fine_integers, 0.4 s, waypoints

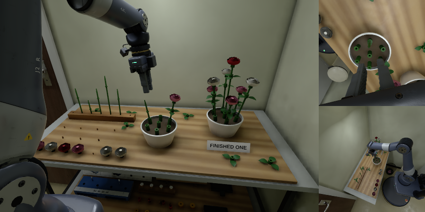R 491 -206 227, -10 -12 -99, 93 -35 -5, 22. Base. Camera -108 -255 477, 88 1 -48, -1 -100 -4
49127,-20643,22682,25366,17624,-2302,2178,0,0,0

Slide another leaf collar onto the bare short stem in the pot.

42906,-35119,21946,21490,22727,-1636,2478,-9,5,1
